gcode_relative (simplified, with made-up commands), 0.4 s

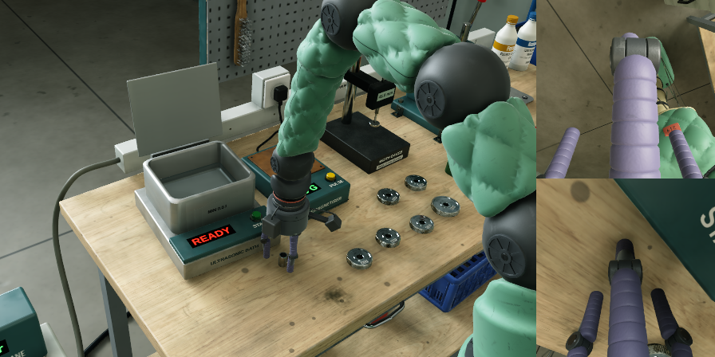R -10 -646 27, 0 0 -100, -26 -97 0, 57. L 569 -52 461, 0 0 -100, 0 -100 0, 102. Camera 571 -5 874, -51 -62 -60, -80 60 5

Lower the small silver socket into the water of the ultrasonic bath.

T1 G91 G1 X-0.8 Y0.2 Z0.4 A0.1 B0.0 C0.0 S17.1
